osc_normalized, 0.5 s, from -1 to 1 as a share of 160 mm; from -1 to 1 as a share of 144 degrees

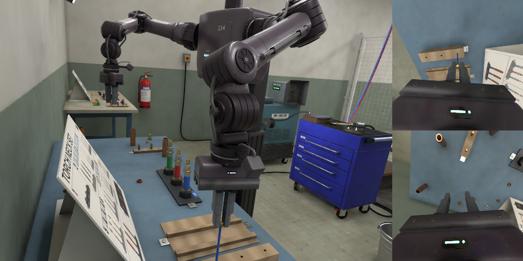R 448 -284 247, 0 0 -100, -19 98 0, 36. L 540 512 151, 0 0 -100, 89 -45 0, 8. Base. Camera 863 810 434, -61 -75 -25, -78 62 8

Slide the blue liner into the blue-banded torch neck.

[0.000, 0.000, 0.000, 0.000, 0.000, 0.000, 0.35, -0.235, -0.467, 0.373, -0.001, 0.000, -0.111, 1.00, 0.000, 0.000, 0.000]
